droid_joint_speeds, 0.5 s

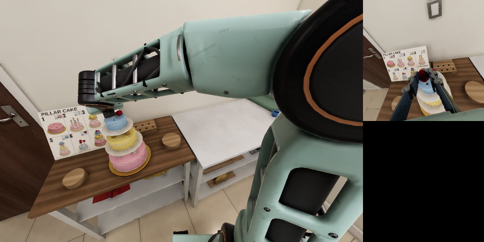R joints 16 10 78 107 -66 32 -109, 452 444 384, 69 45 -56, 54 -84 0, 29. Torso joints 279. Base. Camera 7 135 649, 80 0 -60, 0 -100 0

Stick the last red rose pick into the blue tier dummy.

[-0.22, 0.02, -0.21, 0.14, -0.37, -0.04, 0.37, 0.80, 0.000, 0.000, 0.000, 0.000]
